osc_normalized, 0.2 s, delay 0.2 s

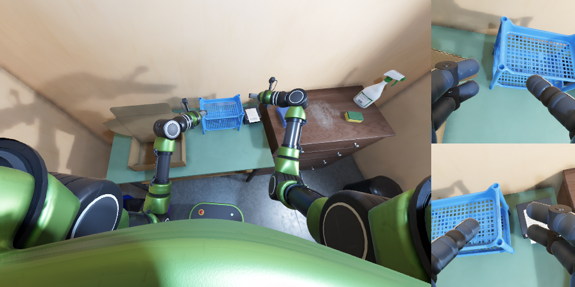R 693 -171 1143, 72 22 -66, 17 -98 -14, 44, tips 0 -31 146, 12 30 146, -12 30 146. L 559 140 1143, 75 4 -66, 17 -98 14, 44, tips 0 31 145, 12 -30 147, -12 -30 147. Base. Camera 95 3 1773, 44 3 -90, 7 -100 0

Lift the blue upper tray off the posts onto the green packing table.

[-0.002, 0.000, -0.057, 0.000, 0.000, 0.000, 0.30, 0.000, 0.000, 0.000, 0.000, 0.000, 0.000, 0.000, 0.000, 0.000, -0.002, 0.000, -0.062, 0.000, 0.000, 0.000, 0.30, 0.000, 0.000, 0.000, 0.000, 0.000, 0.000, 0.000, 0.000, 0.000, 0.000, 0.000, 0.000]
